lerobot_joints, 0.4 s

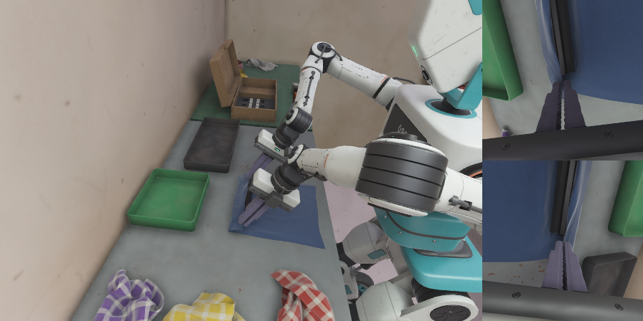R joints 109 29 -117 114 66 -65 3, 516 -104 37, 50 0 -87, 87 1 50, 2. L joints 118 22 -128 114 -110 56 9, 513 99 37, 50 0 -87, -87 -1 -50, 6. Torso joints 269. Base. Camera 484 626 624, 7 -81 -58, -99 -12 4
{"right_j1.pos": 108.6, "right_j2.pos": 29.0, "right_j3.pos": -117.1, "right_j4.pos": 114.4, "right_j5.pos": 65.6, "right_j6.pos": -65.4, "right_j7.pos": 2.6, "right_grip.pos": 2, "left_j1.pos": 118.3, "left_j2.pos": 22.1, "left_j3.pos": -128.1, "left_j4.pos": 114.1, "left_j5.pos": -109.6, "left_j6.pos": 56.1, "left_j7.pos": 9.4, "left_grip.pos": 4, "t1.pos": 268.7, "forward.pos": 0.0, "left.pos": 0.0, "turn_left.pos": 0.0}

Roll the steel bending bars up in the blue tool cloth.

{"right_j1.pos": 108.3, "right_j2.pos": 29.0, "right_j3.pos": -117.3, "right_j4.pos": 114.3, "right_j5.pos": 65.2, "right_j6.pos": -65.2, "right_j7.pos": 2.8, "right_grip.pos": 13, "left_j1.pos": 118.1, "left_j2.pos": 22.0, "left_j3.pos": -128.2, "left_j4.pos": 114.1, "left_j5.pos": -109.9, "left_j6.pos": 56.1, "left_j7.pos": 9.6, "left_grip.pos": 18, "t1.pos": 268.7, "forward.pos": 0.0, "left.pos": 0.2, "turn_left.pos": 0.0}
